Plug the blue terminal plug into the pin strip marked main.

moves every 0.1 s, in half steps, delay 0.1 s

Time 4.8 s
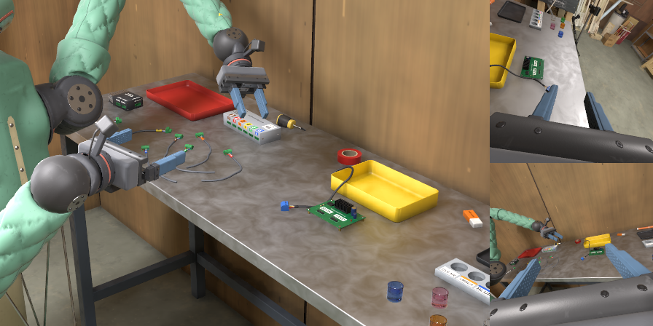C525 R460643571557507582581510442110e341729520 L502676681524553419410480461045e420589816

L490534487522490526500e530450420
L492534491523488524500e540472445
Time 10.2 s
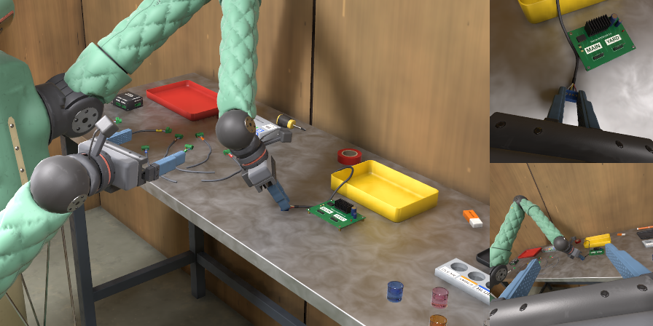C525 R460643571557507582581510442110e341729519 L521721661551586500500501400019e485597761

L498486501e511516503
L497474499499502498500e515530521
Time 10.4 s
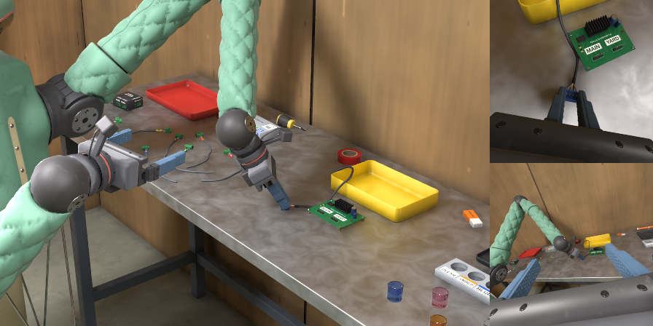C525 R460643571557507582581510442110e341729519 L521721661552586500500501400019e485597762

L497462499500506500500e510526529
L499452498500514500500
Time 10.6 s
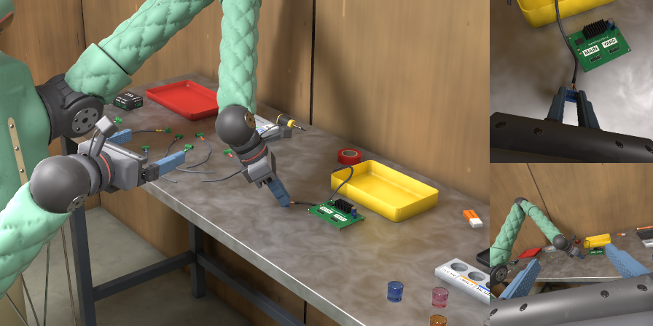C525 R460643571557507582581510442110e341729519 L521718661552586499498500400019e486600766

L502444496500522500500
L501438495500528500500
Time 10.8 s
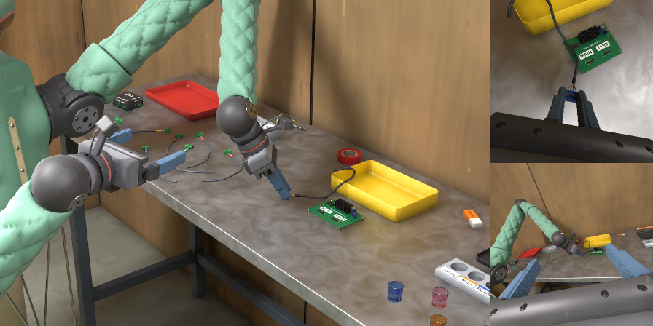C525 R460643571557507582581510442110e341729519 L521713660551586496492500400019e485601771

L503438494502534499500
L506444494502538499500
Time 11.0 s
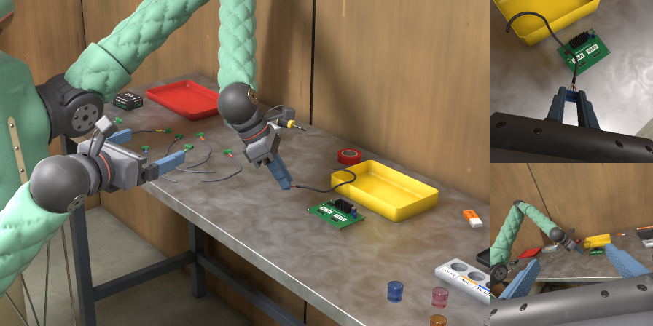C525 R460643571557507582581510442110e341729519 L522706660550586490480501402019e482602777

L508450493500538500500
L507458492500538500500
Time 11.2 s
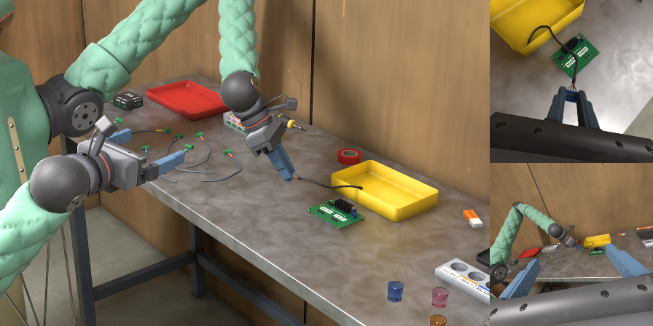C525 R460643571557507582581510442110e341729519 L523700659549586484466501406019e480603783

L507470492500538500500
L507480492500538500500
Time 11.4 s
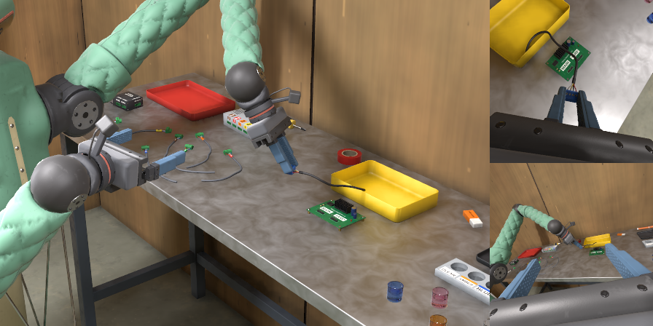C525 R460643571557507582581510442110e341729519 L524696658546586477453501412019e480607788

L508490493500538500500
L508496493500538500500
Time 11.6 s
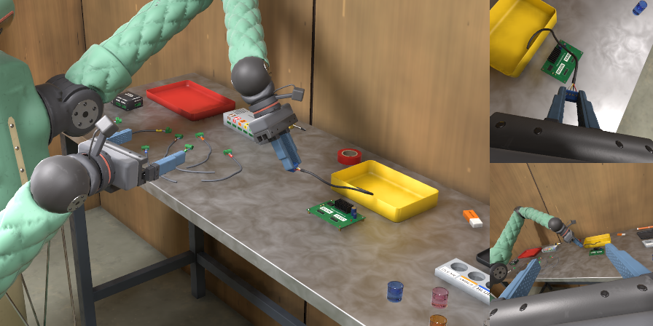C525 R460643571557507582581510442110e341729519 L525695657541586471440501420019e480611793

L509496492500538500500
L509496492500538500500
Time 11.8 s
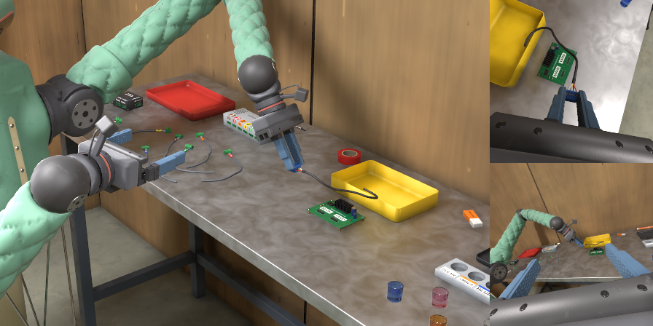C525 R460643571557507582581510442110e341729519 L526695656537586465429501429019e482617796

L509496492500538500500
L509496492499538498500
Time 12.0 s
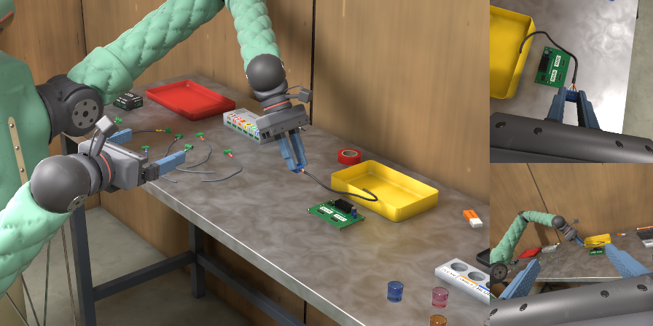C525 R460643571557507582581510442110e341729519 L527695655531586460420501440019e483622798

L509496492499538498500
L509496492500540500500
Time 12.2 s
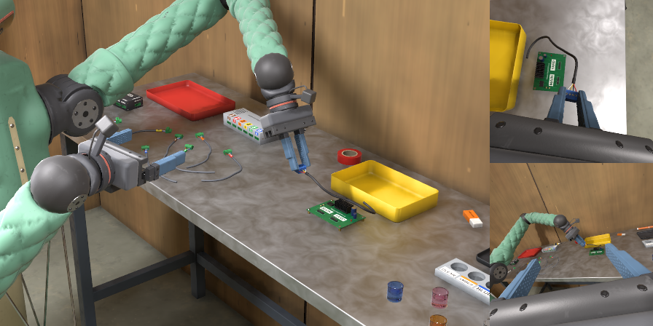C525 R460643571557507582581510442110e341729519 L529695654525586456412501452019e485628800

L510498494500540500500
L509498495500538500500
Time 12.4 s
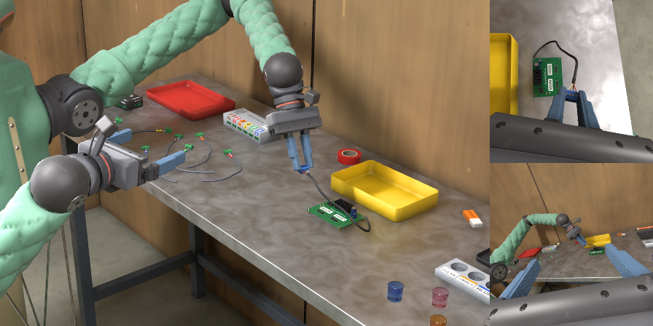C525 R460643571557507582581510442110e341729519 L530695653518586453406501466019e487633801

L509496495500538500500
L509496495500538500500
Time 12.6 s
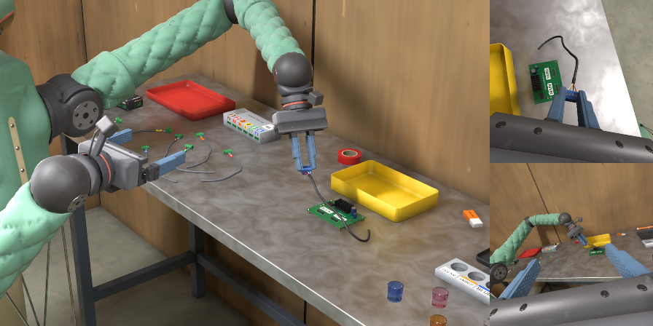C525 R460643571557507582581510442110e341729519 L531695653511586451402501480019e489638802

L509496495500538500500
L509496495502538499500
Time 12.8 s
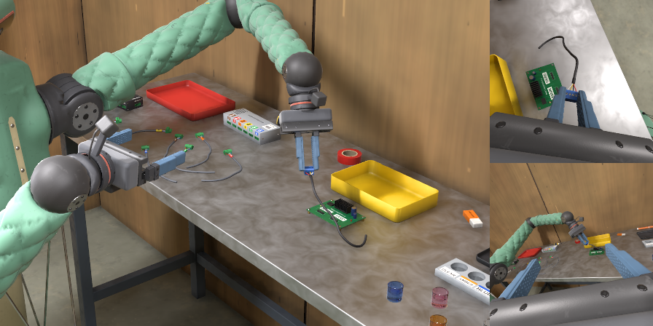C525 R460643571557507582581510442110e341729519 L533695652504586450400501494019e491641801

L507496496502538499500
L505498497500538500500
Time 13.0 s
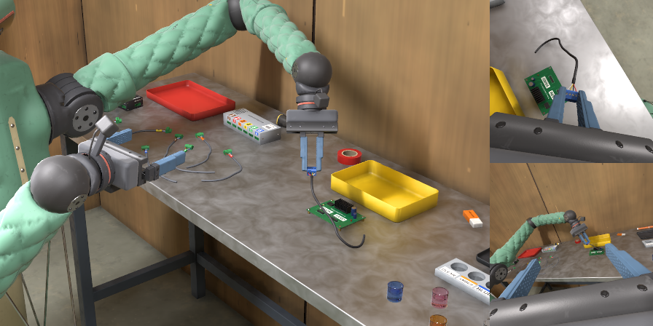C525 R460643571557507582581510442110e341729519 L534695652497587450400501509019e493642799

L505502497500540500500
L506510499500538500500
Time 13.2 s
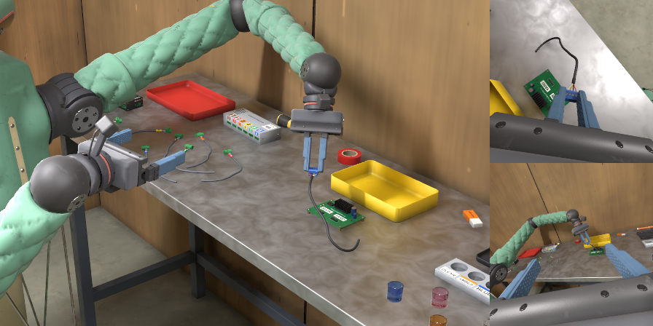C525 R460643571557507582581510442110e341729519 L535696651489587451403501524019e494642797

L506516499501538502500
L504524500501538502500
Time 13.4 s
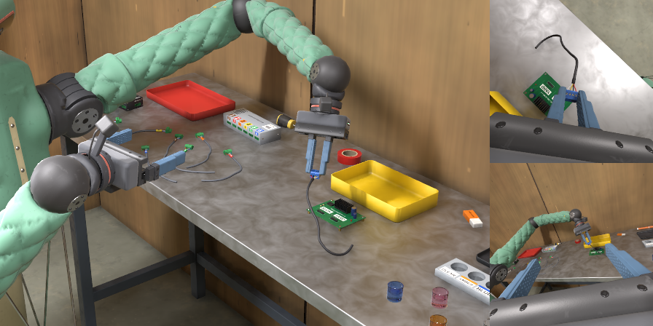C525 R460643571557507582581510442110e341729519 L536697651482587454407501538019e496642794

L503528498500538500500
L503532501500538500500
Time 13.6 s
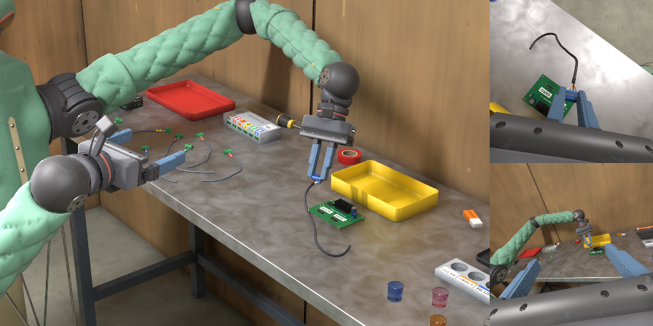C525 R460643571557507582581510442110e341729519 L537701651475587457414500551019e498642791

L501532502502538499500
L501534502502536499500
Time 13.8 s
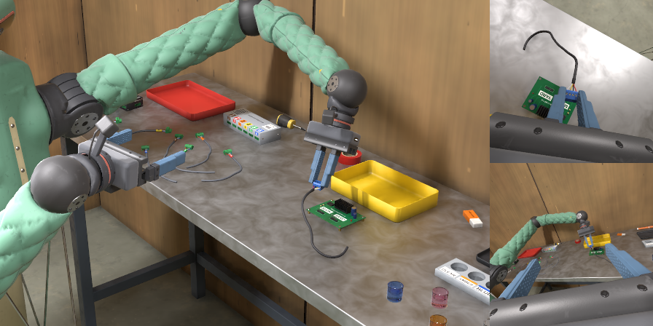C525 R460643571557507582581510442110e341729519 L537704651469587461422500563019e500642788

L501532502500530500500
L499530503500522500500
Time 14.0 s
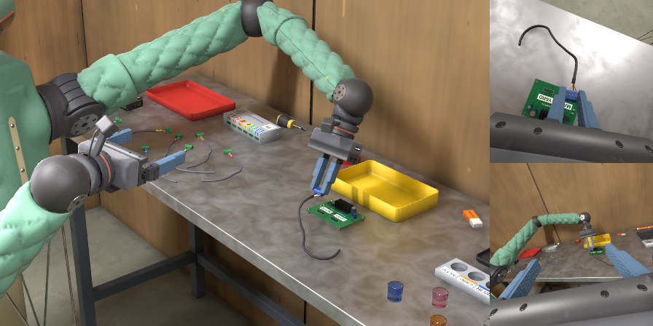C525 R460643571557507582581510442110e341729519 L538708651464587466431500573019e502642784

L498524501500516500500
L497518502500510500500
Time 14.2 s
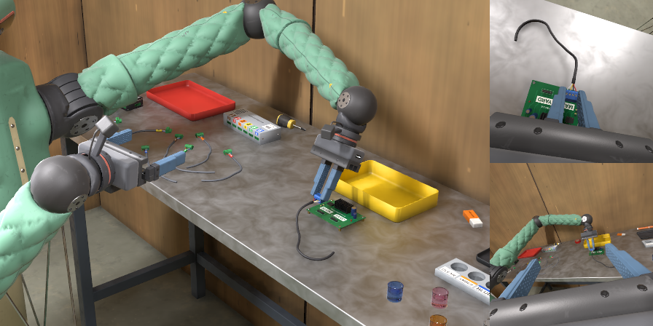C525 R460643571557507582581510442110e341729519 L538712651462587469437500578019e503642781

L498510501
L498504501
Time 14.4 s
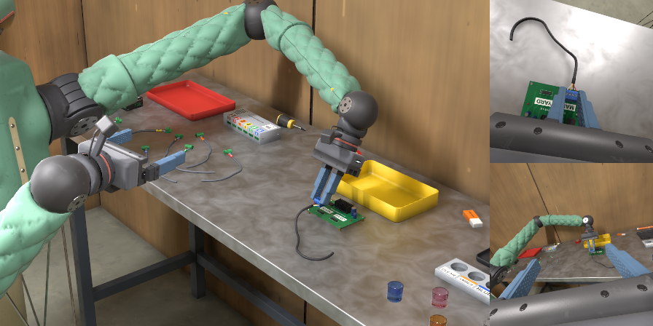C525 R460643571557507582581510442110e341729519 L538714651460587470439500580019e504642780

hold
hold
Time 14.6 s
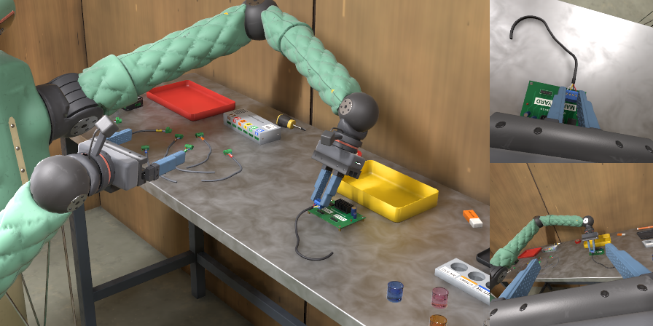C525 R460643571557507582581510442110e341729519 L538715651461587470439500579019e504643780

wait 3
L496498500
L496500500
L496502500
